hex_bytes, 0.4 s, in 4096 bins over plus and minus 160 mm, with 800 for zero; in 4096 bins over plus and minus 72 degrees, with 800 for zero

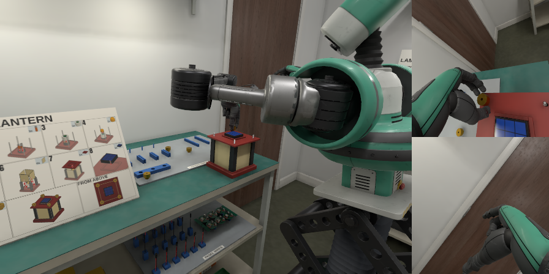R 400 87 1273, -40 76 51, -47 -65 60, 72, tips 16 -12 123, 15 106 123, 6 44 74, -10 40 66, -21 39 59. L 127 256 972, 1 100 0, -32 0 -95, 29, tips 15 -25 125, 24 -69 125, 6 -70 126, -10 -41 59, -22 -41 54. Base. Camera 416, 1 30 95, 100 -4 0

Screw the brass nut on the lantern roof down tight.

80080080080080080040C8008008008008008008008008008008008008008008007FE8058107ED80133EB1F80080080080080080080080080080180983F80380F837800800800
